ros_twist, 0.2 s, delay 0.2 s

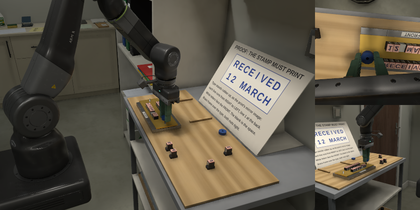R 484 45 62, 0 0 -100, -8 100 0, 25. Base. Camera 108 -727 554, 36 81 -46, 91 -41 0

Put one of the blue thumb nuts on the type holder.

twist: {linear: {x: 0.003, y: -0.002, z: -0.025}, angular: {x: 0.00, y: 0.00, z: 0.00}}
gripper: {position: 0.017}
cmd_vel: {linear: {x: 0.000, y: 0.000}, angular: {z: 0.00}}
